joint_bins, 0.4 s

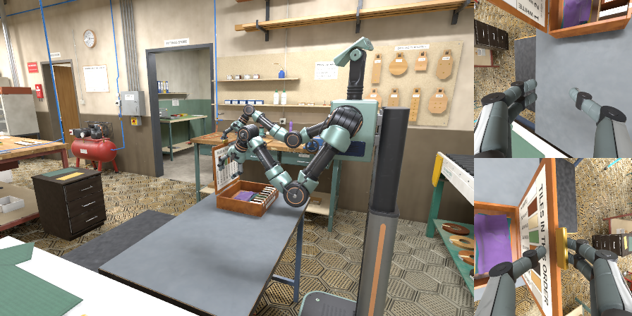R joints 57 -5 68 15 -93 3, 747 -122 1165, 48 33 -81, 86 0 51, 24, tips 0 -19 144, 12 23 146, -12 20 146. L joints 22 9 119 20 -108 8, 566 229 1099, 52 -17 -84, -85 1 -53, 50, tips 0 34 146, 12 -33 147, -12 -33 147. Torso joints 801. Base. Camera 20 1282 1458, 41 -88 -24, -90 -43 0

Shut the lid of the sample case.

120 129 145 134 116 131 26 128 131 128 128 126 127 128 125 127 128 128 128 128 128 128 101 128 128 128 128 128 128 128 128 128 128 128 128 128
